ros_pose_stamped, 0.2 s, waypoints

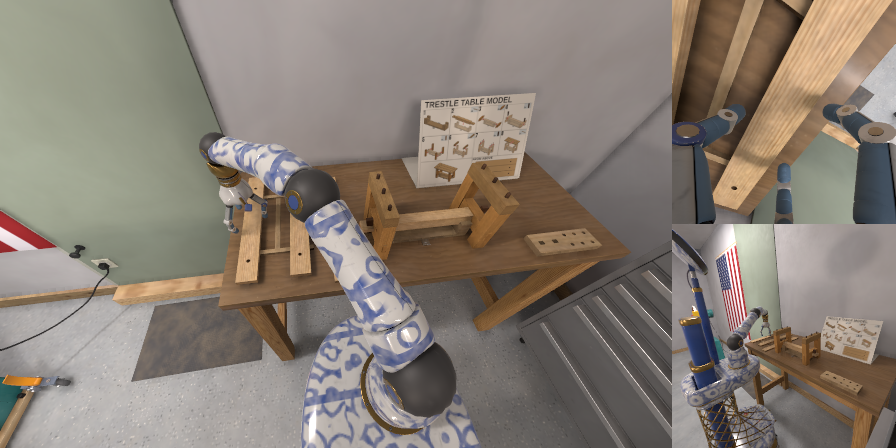R 569 351 48, 1 0 -100, 0 100 0, 98, tips 0 -57 147, 49 29 147, -49 29 147. Base. Camera 16 140 642, 63 -9 -77, -14 -99 0
pose: {position: {x: 0.5691, y: 0.3511, z: 0.0479}, orientation: {x: 0.002, y: 1.000, z: -0.002, w: 0.003}}
gripper: {position: 0.0978}
thumb: {thumb_x: 0.0000, thumb_y: -0.0567, thumb_z: 0.1466}
index: {index_x: 0.0492, index_y: 0.0286, index_z: 0.1470}
middle: {middle_x: -0.0495, middle_y: 0.0286, middle_z: 0.1469}
base: {forward: 0.0000, left: 0.0000, turn_left: 0.000}

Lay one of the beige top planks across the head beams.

pose: {position: {x: 0.5692, y: 0.3513, z: 0.0400}, orientation: {x: 0.004, y: 1.000, z: -0.002, w: 0.003}}
gripper: {position: 0.0980}
thumb: {thumb_x: 0.0000, thumb_y: -0.0571, thumb_z: 0.1466}
index: {index_x: 0.0496, index_y: 0.0288, index_z: 0.1470}
middle: {middle_x: -0.0498, middle_y: 0.0288, middle_z: 0.1468}
base: {forward: 0.0000, left: 0.0002, turn_left: 0.000}
